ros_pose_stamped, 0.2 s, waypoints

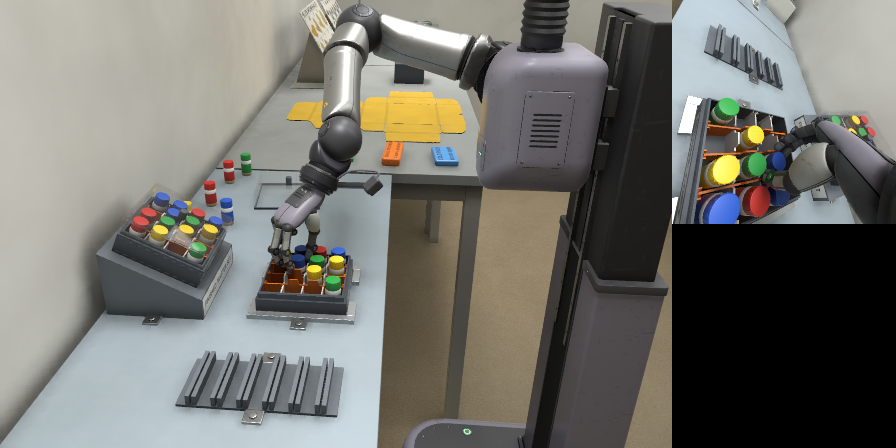R 412 135 55, 0 0 -100, 71 70 0, 27, tips 13 20 105, 20 59 106, 5 60 106, -9 36 47. Base. Camera 264 992 533, 9 -90 -43, -100 -10 0
pose: {position: {x: 0.4118, y: 0.1353, z: 0.0546}, orientation: {x: -0.386, y: -0.923, z: 0.001, w: 0.000}}
gripper: {position: 0.0271}
thumb: {thumb_x: 0.0131, thumb_y: 0.0195, thumb_z: 0.1049}
index: {index_x: 0.0201, index_y: 0.0586, index_z: 0.1055}
middle: {middle_x: 0.0053, middle_y: 0.0599, middle_z: 0.1058}
ring: {ring_x: -0.0088, ring_y: 0.0361, ring_z: 0.0468}
base: {forward: 0.0000, left: 0.0000, turn_left: 0.000}

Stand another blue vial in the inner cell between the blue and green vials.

pose: {position: {x: 0.4117, y: 0.1355, z: 0.0591}, orientation: {x: -0.385, y: -0.923, z: 0.001, w: 0.000}}
gripper: {position: 0.0283}
thumb: {thumb_x: 0.0132, thumb_y: 0.0195, thumb_z: 0.1050}
index: {index_x: 0.0201, index_y: 0.0584, index_z: 0.1057}
middle: {middle_x: 0.0053, middle_y: 0.0616, middle_z: 0.1061}
ring: {ring_x: -0.0088, ring_y: 0.0351, ring_z: 0.0498}
